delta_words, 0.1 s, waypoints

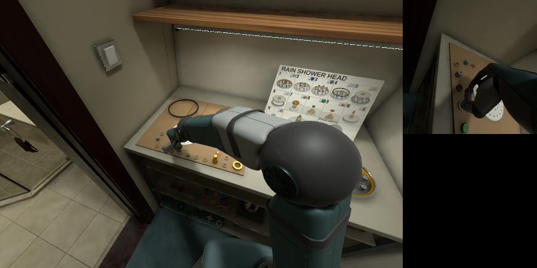R -116 551 453, -1 100 2, -54 -2 84, 4, tips 18 33 106, 18 59 108, 7 44 65. Base. Camera 581, 0 72 70, 100 0 0

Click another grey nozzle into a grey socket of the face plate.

R right 70 up 3 away 1 cw 7 close 3t500502499i501497498m500500500
